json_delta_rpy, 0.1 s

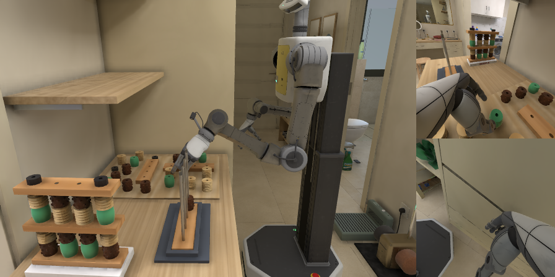R 223 -247 842, -38 0 -93, 93 2 -38, 104, tips 9 -10 133, 25 112 135, 7 113 135, -11 113 131. L 584 398 973, 58 -17 -80, -22 -98 5, 29, tips 13 -19 134, 16 -82 136, 7 -47 80, -11 -44 72. Base. Camera 446 1360 1400, 2 -95 -31, -100 -2 -1

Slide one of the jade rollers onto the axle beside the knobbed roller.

{"left": {"position": {"x": 0.9, "y": -0.6, "z": -2.5}, "rotation": {"roll": 0.2, "pitch": 0.5, "yaw": 1.0}, "grip": 0.29}}
